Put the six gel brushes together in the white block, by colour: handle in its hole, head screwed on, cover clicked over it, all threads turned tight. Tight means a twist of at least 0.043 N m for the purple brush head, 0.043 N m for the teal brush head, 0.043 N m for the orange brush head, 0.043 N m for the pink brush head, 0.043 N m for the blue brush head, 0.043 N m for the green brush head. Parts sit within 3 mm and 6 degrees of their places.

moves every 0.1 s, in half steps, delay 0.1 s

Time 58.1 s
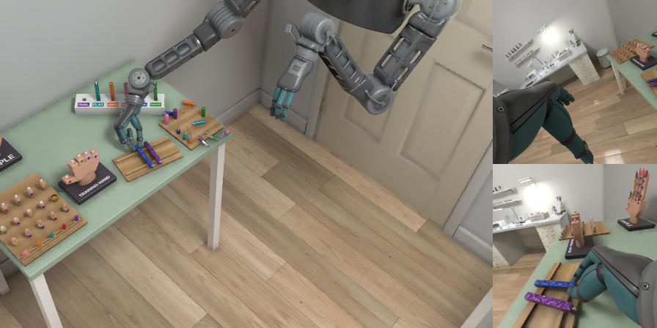C550 R430882585539572442418499443001t515534624i516556625m507544572r490540564e501816670 L544798558500600500553500585096t515512623i521394624m504394625r487393622e617817589

R497444501m500500497r500500497
R500448500m500500497
R500462500498500499500m500500497r500500497
R500480500
R500492500m500500497r500501497
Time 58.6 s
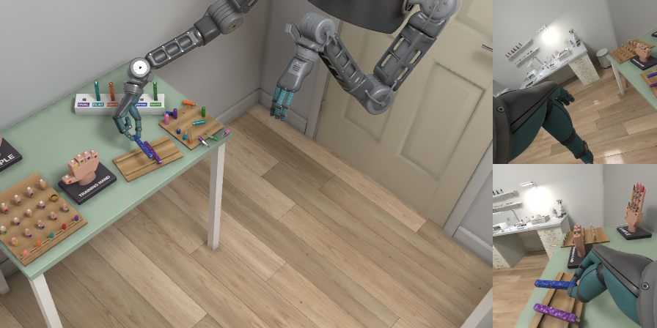C550 R430871585539572442418499443001t515535624i516556625m507544568r490540560e502817678 L544798558500600500553500585096t515512623i521394624m504394625r487393622e617817589

hold
hold
R500478509507496505500m500500497r500501499
R501454518515490511500
R498446530521484518500
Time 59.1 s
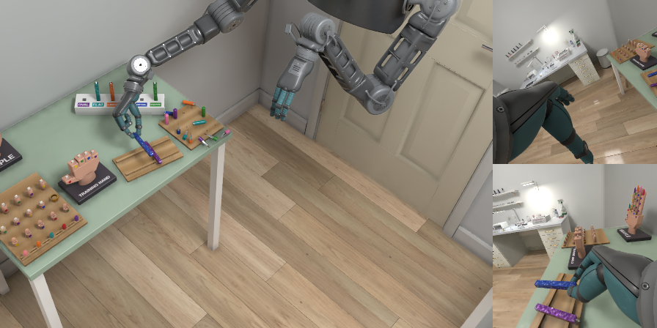C550 R430868586539574445419499441001t515535624i516556625m507544564r490542557e502816679 L544798558500600500553500585096t515512623i521394624m504394625r487393622e617817589

R500454535523480521500i502487496m500501499r500501499
R501464538524480524500
R503470538524480524500
R503476538522480525500
R503478538522478525500
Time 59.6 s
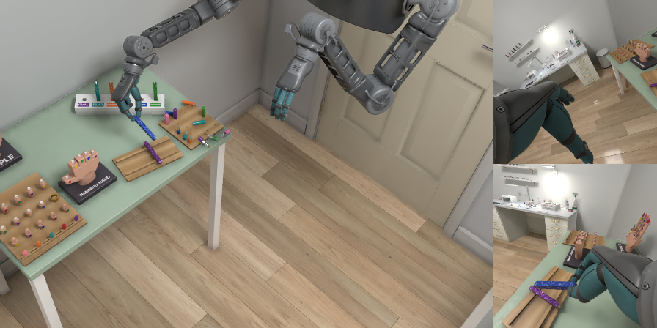C550 R430858596529590468430497428001t515535624i516557626m507545563r490543556e497812692 L544798558500600500553500585096t515512623i521394624m504394625r487393622e617817589

R505484539521478527500
R504486541520480529500
R504488541518480528500
R504490541518478528500
R505492539516478529500
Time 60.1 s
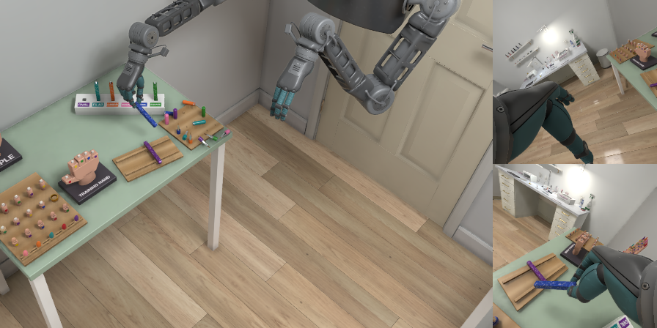C550 R430854607509599489446496416001t515535624i516557626m507545563r490543556e495806703 L544798558500600501553500585096t515512623i521394624m504394625r487393622e617817589

R505494539515480531500
R506496542513480530500
R506496542513480530500
R506496542512480532500
R506498542510478533500
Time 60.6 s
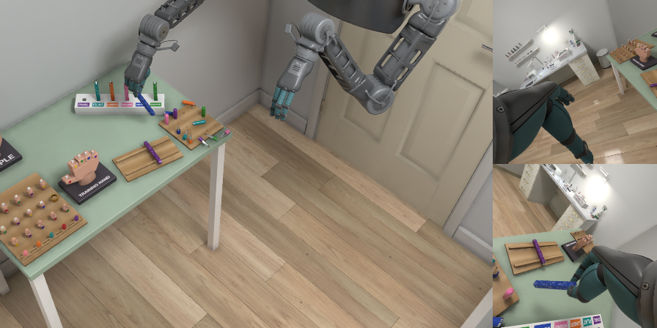C550 R431853618482598501464494407001t515535624i516557626m507545563r490543556e496801715 L544798558500600501553500585096t515512623i521394624m504394625r487393622e617817589

R505500544510478533500
R505502544508480532500
R506502542508480532500
R506504542505478533500
R505506544504478535500
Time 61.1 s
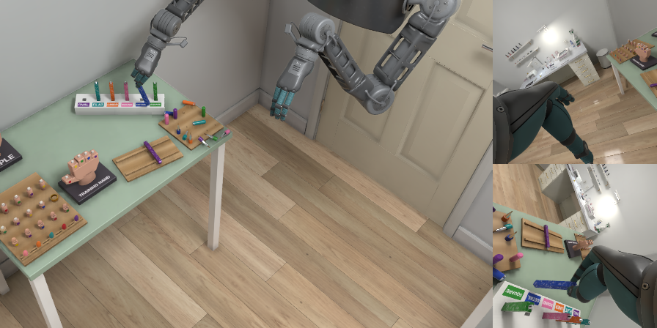C550 R431853628456590502482494402001t515535624i516557626m507545563r490543556e501796727 L544798558500600501553500585096t515512623i521394624m504394625r487393622e617817589

R504508545503480534500
R505508544503480534500
R505510539502480531500
R502514525500486520500
R500514509
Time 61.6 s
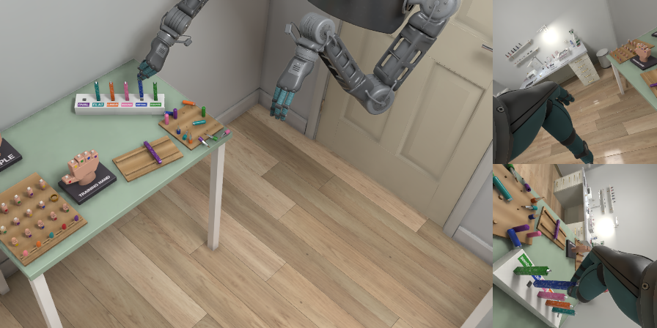C550 R431854640430572493504494400001t515535624i516557626m507545563r490543556e510792737 L544798558500600501553500585096t515512623i521394624m504394625r487393622e617817589

R500510500
R501504498
hold
hold
R500502500498498499500
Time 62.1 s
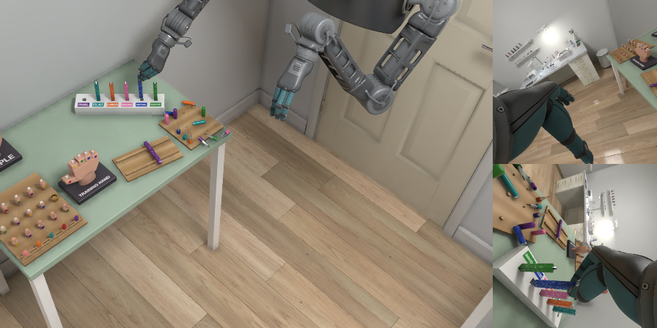C550 R431856640430571492505494400001t515535624i516557626m507545563r490543556e511792737 L544798558500600500553500585096t515512623i521394624m504394625r487393622e617817589

R500504500496498498500
R499506502
R500508500
R500508500500498500500
R500506500
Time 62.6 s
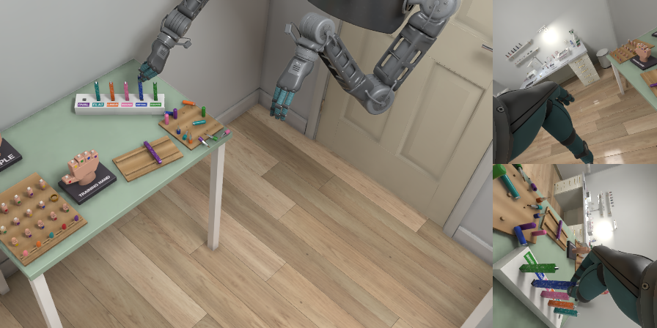C550 R431858640430571490506492401001t515535624i516557626m507545563r490543556e510791737 L544798558500600500553500585096t515512623i521394624m504394625r487393622e617817589

R500506500
R500508500
R500512500
R500512500
R500516500
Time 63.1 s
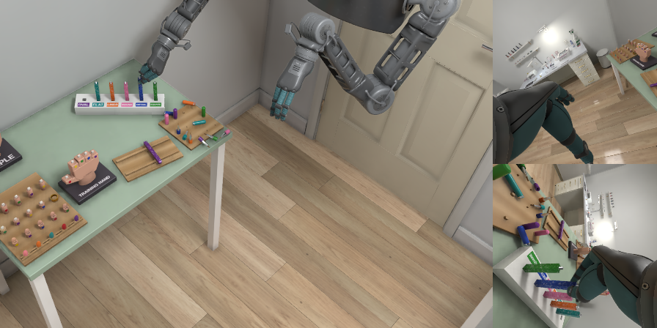C550 R431860640430571490507492401001t515535624i516557626m507545563r490543556e509791737 L544798558500600500553500585096t515512623i521394624m504394625r487393622e617817589

R500518500
R500520500
R500518500
R500512500
R500508500
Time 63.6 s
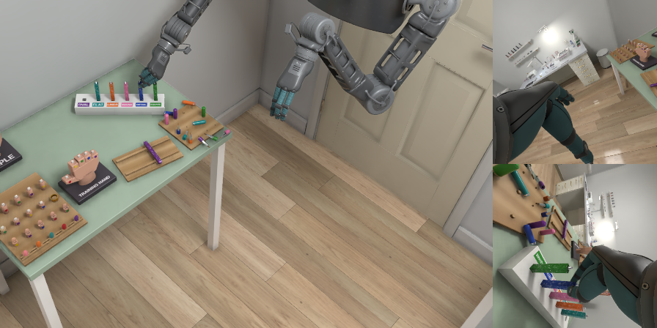C550 R431864640430571490507492401001t515535624i516557626m507545563r490543556e509793735 L544798558500600500553500585096t515512623i521394624m504394625r487393622e617817589

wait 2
R502502501
hold
Rt501509497i502489496
R500502500500502500500t500503499i500496499
R500500500t500499500i500501500
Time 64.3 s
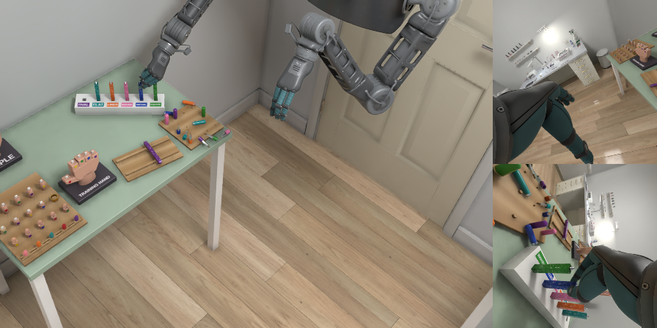C550 R431865640430571490507492401001t515535624i516557626m507545563r490543556e510794735 L544798558500600500553500585096t515512623i521394624m504394625r487393622e617817589

Rt500497500i499504500
R499496502t500495500i499505500
R497478501500498500500t500493500i499509499m500498503r500498504
R499460497501500498500t500496500i499506499m500499503r500497506
R498452484500508491500t500499500i500503499m500499507r500498508
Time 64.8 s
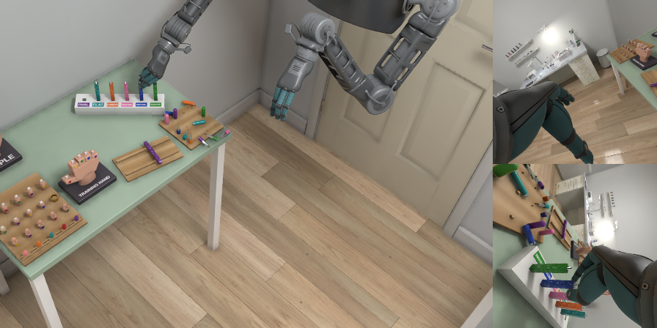C550 R431862640430571490507492401011t515528624i515564626m507544564r490542558e510793736 L544798558500600500553500585096t515512623i521394624m504394625r487393622e617817589

R499456471499518482500m500500504
R501464459498524475500i500499500r500500504
R500476454499526471500m499500502
R499484452498526471500
R499490452496528470500m500500502r500500501
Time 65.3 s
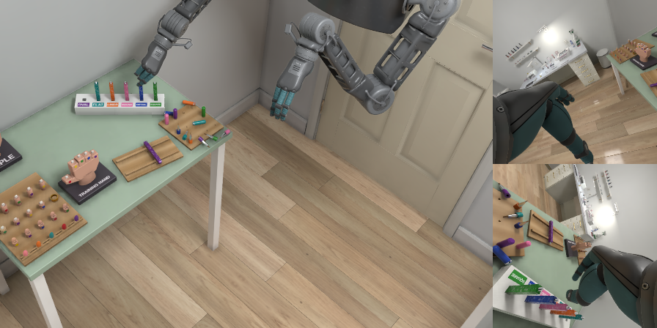C550 R432854632444583500487492401011t515528624i515565625m506543570r490540565e509797731 L544798558500600500553500585096t515512623i521394624m504394625r487393622e617817589

R500494454494528469500m500500502
R500496454493526471500m500500502
R500498454492526473500m500500502
R500502454491528472500m500500502
R500504454491528472500m500500502
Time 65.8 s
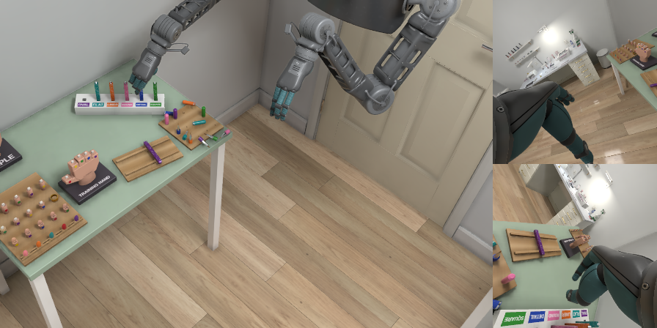C550 R433853620469595506462493408011t515528624i515565625m506543572r490540566e505806717 L544798558500600500553500585096t515512623i521394624m504394625r487393622e617817589

R500506454488526473500
R500510456487526475500
R500514456485526474500
R501518457483526473500
R501522457483526475500
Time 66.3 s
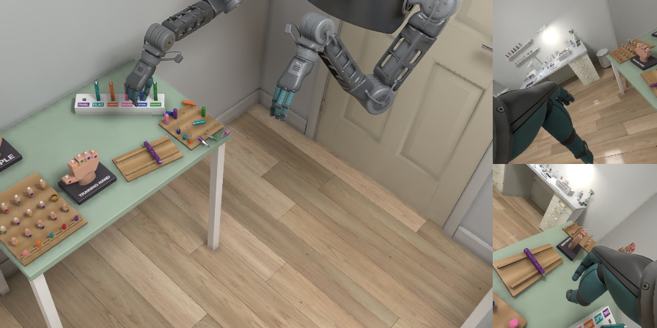C550 R434856608494600499440496420011t515528624i515565625m506543574r490540566e504813703 L544798558500600500553500585096t515512623i521394624m504394625r487393622e617817589

R501530457482526477500
R501538457481526479500
R502550460478526480500
R503562464480524480500
R502562475484518486500
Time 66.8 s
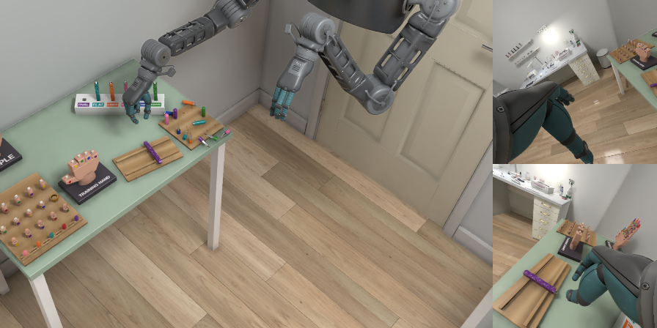C550 R435865597513597481422498437011t515528624i515565625m506543574r490540566e508819690 L544798558500600500553500585096t515512623i521394624m504394625r487393622e617817589

R500550485490512493500
R501528494
hold
R500500500500500500500
hold
R500502500
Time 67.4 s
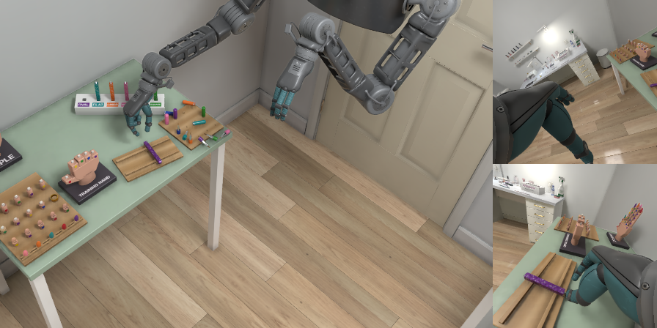C550 R435874594517595474418499443011t515528624i515565625m506543574r490540566e511821684 L544798558500600500553500585096t515512623i521394624m504394625r487393622e617817589

R506512492
R512524483502502501500
R515530480
R514530482
R508526491
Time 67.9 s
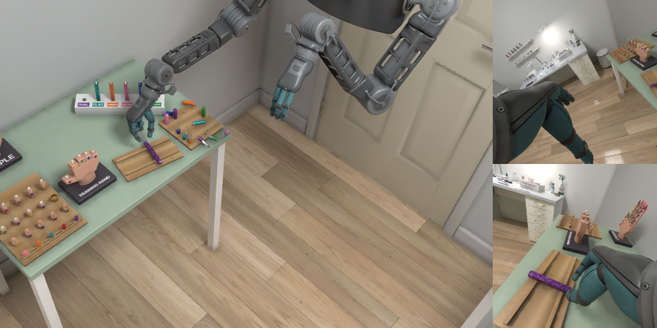C550 R438879591516595474417499444011t515528624i515565625m506543574r490540566e512822682 L544798558500600500553500585096t515512623i521394624m504394625r487393622e617817589

R503524497
R500518500
R500514500
hold
hold
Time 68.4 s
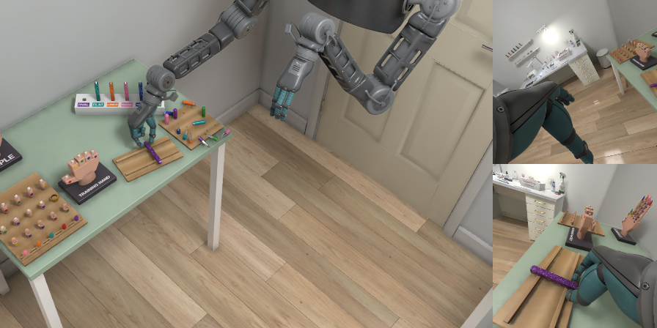C550 R438884590516595475417499444011t515528624i515565625m506543574r490540566e513823680 L544798558500600500553500585096t515512623i521394624m504394625r487393622e617817589

hold
Rt500504500i500496500
hold
Rt500504500i500496500
Rt500504500i500496500
Ri500496500
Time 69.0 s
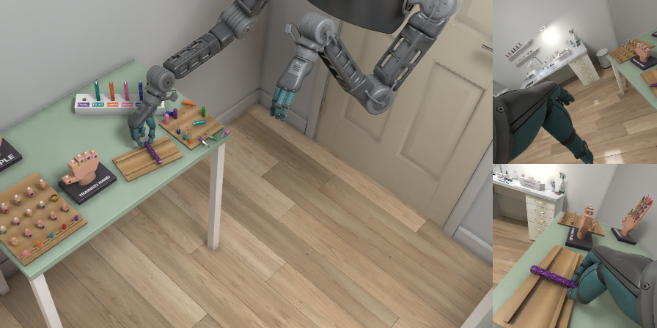C550 R438884590516595474417499444005t515532624i515561625m506543574r490540566e513823680 L544798558500600500553500585096t515512623i521394624m504394625r487393622e617817589

Rt500503500i501496500
Rt500499500i500498500
Rt500501500r500500499
R500494500m500500499
R501480498t500503499i500498499r500500498
R502462496m500500498
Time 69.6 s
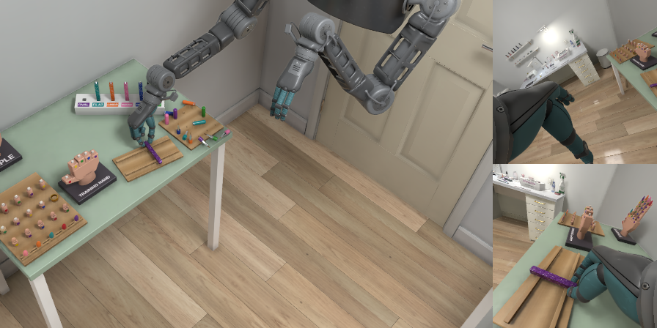C550 R438883590516595474417499444002t515534624i516559626m506543574r490540565e513823680 L544798558500600500553500585096t515512623i521394624m504394625r487393622e617817589

R503446493
R507438488t500502500
R513434481
R515436476
R517438470
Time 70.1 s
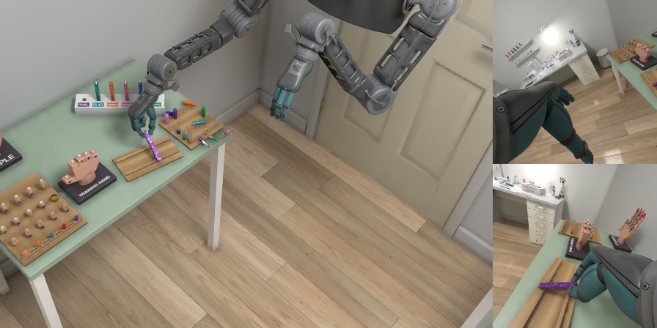C550 R440868587516595474417499444002t515534625i516558625m506543572r490540564e513823681 L544798558500600500553500585096t515512623i521394624m504394625r487393622e617817589

R518444473
R513452480
R508462486
R504472491
R504482495
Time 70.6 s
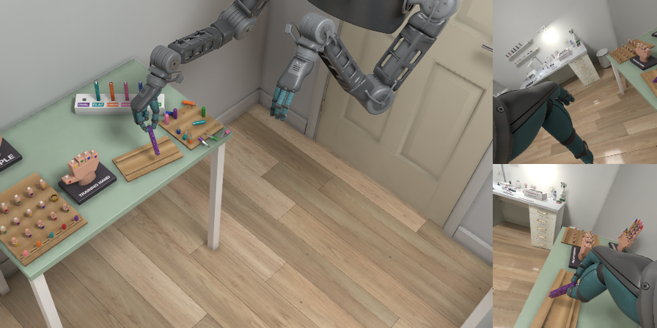C550 R444856581516595474417499444002t515534625i516558625m506543572r490540564e513822679 L544798558500600500553500585096t515512623i521394624m504394625r487393622e617817589

hold
hold
hold
R482498516504506502500t501507498i501494499
R461494533507512503500t502511496i502490497m500500497r500501498
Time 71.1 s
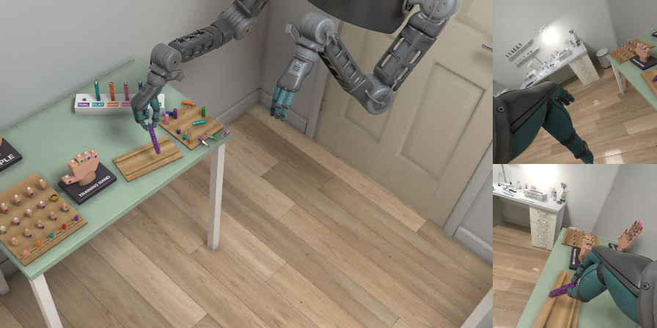C550 R444854581516595475417499444002t515534625i516558625m506543572r490540564e512822678 L544798558500600500553500585096t515512623i521394624m504394625r487393622e617817589

R440492552512516507500t502514496i502487496r500500497
R427492562515518511500m500500497r500500497
R420494568518520510500m500500497r500500497
R417496570518522508500t501513496m500500497r500500497
R415498570518522508500m500500497
